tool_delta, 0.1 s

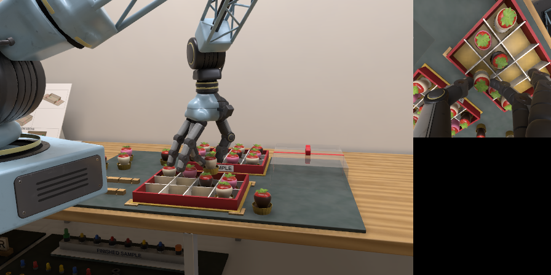R 4 259 966, 2 100 1, -86 2 -51, 31, tips 0 -29 176, 30 103 172, 0 25 178, -30 102 172. Camera 353, 0 21 98, 100 2 0

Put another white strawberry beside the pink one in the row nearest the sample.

R500500510500500500485t500504499i500500501m500493498r500500500
